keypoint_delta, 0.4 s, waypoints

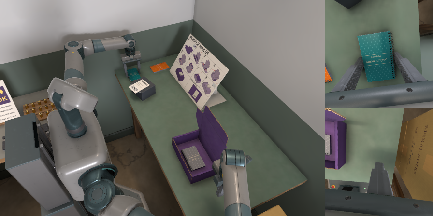R 229 973 418, 0 100 0, 36 0 -93, 0. L -215 1105 1342, -1 100 0, -94 -1 -34, 79. Base. Camera 1118, 0 74 68, 100 1 0

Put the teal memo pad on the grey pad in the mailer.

R500500500498500504502500496 L500474499510501505491501498 B500500500
